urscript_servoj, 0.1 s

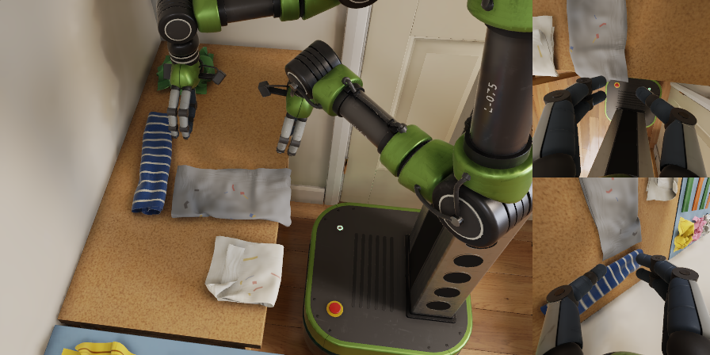R joints -18 14 75 0 -89 -72, 525 11 866, 0 64 -77, 0 77 64, 40, tips 0 -29 146, 12 28 146, -12 28 146. L joints -45 -20 112 16 -64 126, 304 14 867, 21 17 -96, -1 -98 -18, 41, tips 0 29 145, 12 -28 146, -12 -28 146. Torso joints 744. Base. Camera 232 682 1697, 10 -56 -82, -99 -14 -3
servoj([-0.3111, 0.2390, 1.3048, 0.0000, -1.5457, -1.2562]) # right
rq_move(173) # right
set_thumb([0.000, -0.029, 0.146]) # right
set_index([0.012, 0.028, 0.146]) # right
set_middle([-0.012, 0.028, 0.146]) # right
servoj([-0.7844, -0.3542, 1.9572, 0.2756, -1.1181, 2.1935]) # left
rq_move(173) # left
set_thumb([0.000, 0.029, 0.145]) # left
set_index([0.012, -0.028, 0.146]) # left
set_middle([-0.012, -0.028, 0.146]) # left
set_torso([0.744])
set_base([0.000, 0.000, 0.0000])

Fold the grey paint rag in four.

servoj([-0.3154, 0.2303, 1.3216, -0.0021, -1.5510, -1.2518]) # right
rq_move(174) # right
set_thumb([0.000, -0.030, 0.146]) # right
set_index([0.012, 0.029, 0.146]) # right
set_middle([-0.012, 0.029, 0.146]) # right
servoj([-0.7903, -0.3625, 1.9654, 0.2716, -1.1135, 2.1988]) # left
rq_move(172) # left
set_thumb([0.000, 0.030, 0.145]) # left
set_index([0.012, -0.029, 0.146]) # left
set_middle([-0.012, -0.029, 0.146]) # left
set_base([-0.009, 0.005, 0.0001])
